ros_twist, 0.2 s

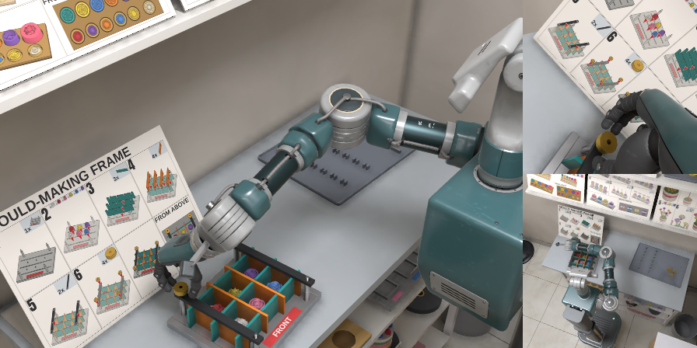R 474 324 95, 0 -1 -100, 97 24 -1, 35, tips 15 22 124, 24 71 125, 6 72 125, -10 40 64, -22 40 56. Base. Camera -220 868 1034, 53 -59 -61, -75 -66 -1

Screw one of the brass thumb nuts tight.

twist: {linear: {x: 0.003, y: -0.001, z: 0.001}, angular: {x: 0.02, y: 0.03, z: 1.63}}
gripper: {position: 0.039}
thumb: {thumb_x: 0.000, thumb_y: 0.000, thumb_z: 0.000}
index: {index_x: 0.000, index_y: 0.000, index_z: 0.000}
middle: {middle_x: 0.000, middle_y: 0.000, middle_z: 0.000}
ring: {ring_x: -0.001, ring_y: -0.007, ring_z: 0.003}
little: {little_x: 0.000, little_y: 0.000, little_z: 0.000}
cmd_vel: {linear: {x: 0.000, y: 0.000}, angular: {z: 0.00}}
